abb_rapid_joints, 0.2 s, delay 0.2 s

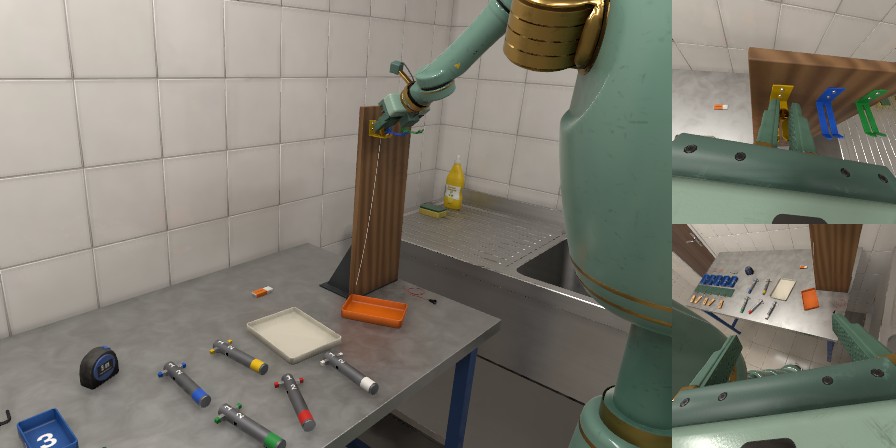R joints 49 34 -32 126 -115 95 -37, 344 -41 1470, 0 83 -56, 99 -8 -11, 110. L joints 115 -11 142 104 9 -28 56, 528 494 1336, 60 56 -57, 69 -72 1, 13. Torso joints 672. Camera -765 397 1509, 94 15 -32, 17 -98 4
T_ROB_R: MoveAbsJ [49.2,34.2,-32.1,125.9,-114.9,94.9,-36.6], vmax, fine, tool0;
T_ROB_R: g_MoveTo 110.0;
T_ROB_L: MoveAbsJ [115.1,-11.4,142.3,103.6,8.9,-28.1,56.2], vmax, fine, tool0;
T_ROB_L: g_MoveTo 12.6;
Set_torso [671.5];

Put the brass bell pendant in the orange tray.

T_ROB_R: MoveAbsJ [49.2,34.3,-32.0,126.0,-114.9,94.9,-36.7], vmax, fine, tool0;
T_ROB_L: MoveAbsJ [119.3,-14.0,143.1,108.1,7.9,-27.2,56.1], vmax, fine, tool0;
T_ROB_L: g_MoveTo 6.3;
